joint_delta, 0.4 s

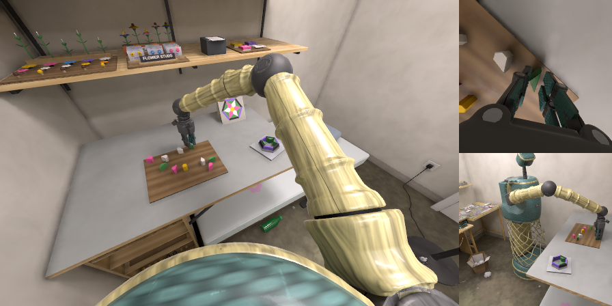R joints 110 2 46 71 -52 -60 7, 867 94 55, 1 0 -100, 68 -74 0, 25. Torso joints 581. Base. Head -10 44. Camera 131 -15 653, 71 -13 -70, -18 -98 0

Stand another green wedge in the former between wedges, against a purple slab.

R500500500501500501501484 B500500500
